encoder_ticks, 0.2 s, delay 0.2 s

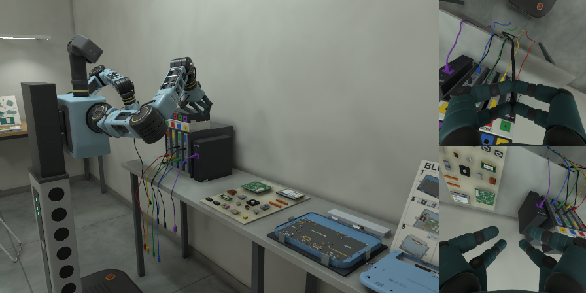R joints 139 90 -100 122 103 -91 -74, 418 -333 1121, 50 18 -85, -34 94 1, 36, tips 19 -26 111, 19 26 111, -19 18 131, -19 -19 131. L joints 125 35 -96 135 103 -83 32, 333 67 1015, 31 0 -95, -39 91 -12, 0, tips 19 5 108, 19 -5 108, -19 -9 108, -19 9 107. Torso joints 633. Base. Camera -377 -1464 1324, 60 76 -24, 78 -62 -1
3625,3068,909,3434,3223,1011,1209,36,19,-26,111,19,26,111,-19,18,131,-19,-19,131,3475,2447,959,3581,3221,1099,2417,0,19,5,108,19,-5,108,-19,-9,108,-19,9,107,633,0,0,2048

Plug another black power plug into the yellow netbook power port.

3625,3070,909,3436,3223,1011,1209,36,19,-26,111,19,27,111,-19,18,131,-19,-19,131,3314,2392,812,3416,3069,1206,2051,0,19,-10,92,19,16,84,-19,13,84,-19,-12,84,634,0,0,2048
